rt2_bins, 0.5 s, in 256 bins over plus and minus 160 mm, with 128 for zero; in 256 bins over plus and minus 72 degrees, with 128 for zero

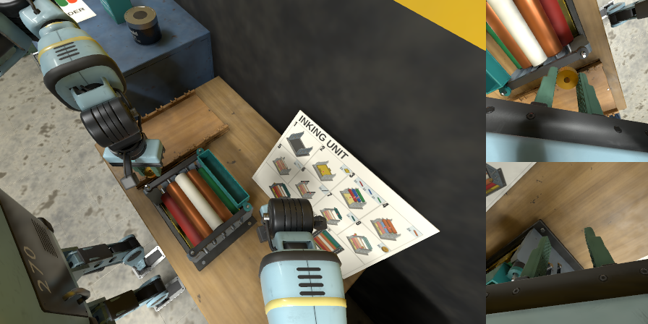R 489 -270 133, 0 0 -100, -38 -92 0, 50. L 342 48 200, 0 0 -100, -77 64 0, 28. Base. Camera 355 -276 744, 31 32 -89, 77 -64 4

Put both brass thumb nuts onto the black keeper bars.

0 138 84 106 128 128 128 140 126 130 113 128 128 128 255 128 128 128
